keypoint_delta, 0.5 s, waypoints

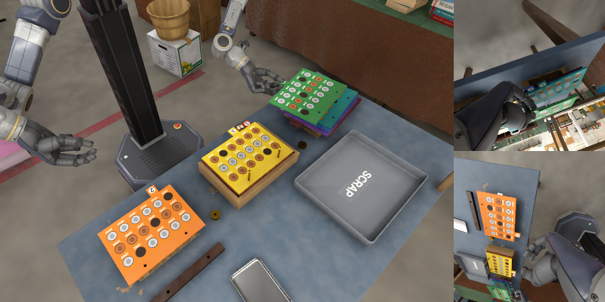R -335 514 415, 96 20 20, -20 98 -4, 19, tips 15 30 124, 24 64 125, 6 64 125, -10 40 66, -22 40 59. L 171 613 776, 88 -17 -45, -9 -98 20, 0, tips 14 -39 124, 24 -52 126, 5 -54 123, -10 -43 56, -22 -42 51. Base. Camera 727, -2 79 62, 100 2 0

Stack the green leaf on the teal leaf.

R500500500501496499499505499t500500500i500501500m500500499r500500500l500500500 L567525547507510505505510507t510455470i493525486m500517490r500500500l500500500 B501500500
